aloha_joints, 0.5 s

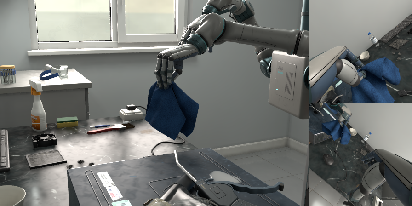R joints 157 26 58 97 104 73 -161, 493 0 376, 0 0 -100, 94 35 0, 93, tips 15 -10 122, 21 103 119, 4 105 123, -13 105 119, -28 101 98. L joints 127 53 67 89 -88 -72 72, 678 277 300, 27 3 -96, -94 -19 -28, 3, tips 16 -38 120, 22 -56 121, 5 -55 125, -13 -48 120, -28 -50 106. Torso joints 672. Camera 855 1217 469, -15 -96 -23, -99 16 0
[2.222, 0.932, 1.177, 1.559, -1.528, -1.253, 1.260, 0.03, 0.016, -0.038, 0.120, 0.022, -0.056, 0.121, 0.005, -0.055, 0.125, -0.013, -0.048, 0.120, -0.028, -0.050, 0.106, 2.739, 0.458, 1.019, 1.687, 1.817, 1.280, -2.816, 1.00, 0.015, -0.010, 0.122, 0.021, 0.103, 0.119, 0.004, 0.105, 0.123, -0.013, 0.105, 0.119, -0.028, 0.101, 0.098, 0.672]

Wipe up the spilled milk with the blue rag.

[2.345, 1.079, 1.064, 1.566, -1.530, -1.464, 1.433, 0.00, 0.022, -0.077, 0.095, 0.019, -0.029, 0.108, 0.006, -0.036, 0.115, -0.013, -0.048, 0.120, -0.028, -0.050, 0.106, 2.740, 0.457, 1.019, 1.687, 1.817, 1.281, -2.816, 1.00, 0.015, -0.010, 0.122, 0.021, 0.103, 0.119, 0.004, 0.105, 0.123, -0.013, 0.105, 0.119, -0.028, 0.101, 0.098, 0.672]
